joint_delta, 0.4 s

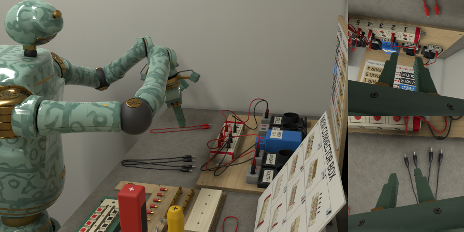R joints 97 7 -72 87 117 -133 -53, 547 4 132, 26 -3 -97, -7 -100 1, 28. L joints 58 55 -25 118 94 -90 40, 576 255 175, 66 -39 -65, 51 86 -1, 28. Torso joints 240. Base. Camera 447 -1285 625, 6 94 -34, 100 -7 -3

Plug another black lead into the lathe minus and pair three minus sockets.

R384508494518352559450500 L504495495501496497506500 B500500500
